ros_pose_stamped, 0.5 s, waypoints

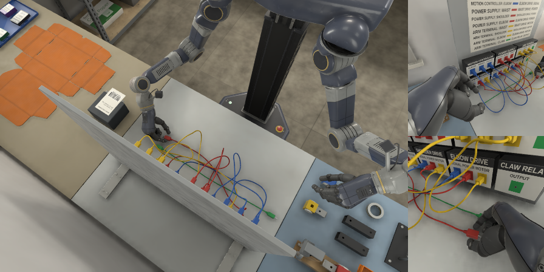R 478 -210 21, -13 59 -80, 98 20 -1, 12, tips 15 28 124, 15 66 126, 7 43 74, -10 40 66, -21 39 59. L 421 360 272, -3 -62 -79, -95 25 -17, 12, tips 15 -28 124, 15 -66 125, 6 -44 75, -10 -40 66, -21 -39 59. Base. Camera 738 181 1056, -31 -23 -92, -54 84 -3
right_pose: {position: {x: 0.4782, y: -0.2103, z: 0.0207}, orientation: {x: -0.600, y: -0.735, z: -0.196, w: 0.248}}
right_gripper: {position: 0.0118}
right_thumb: {thumb_x: 0.0150, thumb_y: 0.0281, thumb_z: 0.1244}
right_index: {index_x: 0.0149, index_y: 0.0663, index_z: 0.1257}
right_middle: {middle_x: 0.0065, middle_y: 0.0434, middle_z: 0.0741}
right_ring: {ring_x: -0.0100, ring_y: 0.0400, ring_z: 0.0663}
right_little: {little_x: -0.0214, little_y: 0.0392, little_z: 0.0593}
left_pose: {position: {x: 0.4214, y: 0.3601, z: 0.2721}, orientation: {x: 0.554, y: -0.765, z: 0.257, w: 0.203}}
left_gripper: {position: 0.0119}
left_thumb: {thumb_x: 0.0147, thumb_y: -0.0279, thumb_z: 0.1241}
left_index: {index_x: 0.0149, index_y: -0.0660, index_z: 0.1253}
left_middle: {middle_x: 0.0064, middle_y: -0.0437, middle_z: 0.0745}
left_ring: {ring_x: -0.0096, ring_y: -0.0399, ring_z: 0.0660}
left_little: {little_x: -0.0210, little_y: -0.0394, little_z: 0.0594}
base: {forward: 0.0000, left: 0.0000, turn_left: 0.000}

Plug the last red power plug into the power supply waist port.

right_pose: {position: {x: 0.4805, y: -0.2092, z: 0.0150}, orientation: {x: -0.601, y: -0.735, z: -0.196, w: 0.247}}
right_gripper: {position: 0.0056}
right_thumb: {thumb_x: 0.0150, thumb_y: 0.0326, thumb_z: 0.1244}
right_index: {index_x: 0.0159, index_y: 0.0608, index_z: 0.1257}
right_middle: {middle_x: 0.0065, middle_y: 0.0435, middle_z: 0.0743}
right_ring: {ring_x: -0.0100, ring_y: 0.0404, ring_z: 0.0666}
right_little: {little_x: -0.0208, little_y: 0.0393, little_z: 0.0585}
left_pose: {position: {x: 0.4213, y: 0.3601, z: 0.2721}, orientation: {x: 0.554, y: -0.765, z: 0.257, w: 0.203}}
left_gripper: {position: 0.0118}
left_thumb: {thumb_x: 0.0148, thumb_y: -0.0280, thumb_z: 0.1242}
left_index: {index_x: 0.0151, index_y: -0.0657, index_z: 0.1253}
left_middle: {middle_x: 0.0063, middle_y: -0.0439, middle_z: 0.0746}
left_ring: {ring_x: -0.0097, ring_y: -0.0398, ring_z: 0.0661}
left_little: {little_x: -0.0216, little_y: -0.0393, little_z: 0.0587}
